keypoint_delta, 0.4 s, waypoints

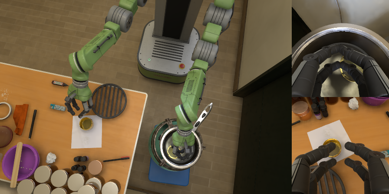R -303 884 165, -23 77 -60, -93 0 37, 16, tips 18 -16 146, 18 16 147, -18 16 146, -18 -16 146. L 152 967 -18, 2 79 -62, -100 1 -3, 0, tips 18 2 147, 18 -7 147, -18 -5 146, -18 5 146. Camera 1691, -1 97 25, 100 1 0

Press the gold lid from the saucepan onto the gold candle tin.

R510489518578470468520503481t500482500i500518500m500518500r500482500 L504458504499501500499502501t500467476i500544465m500542465r500457465
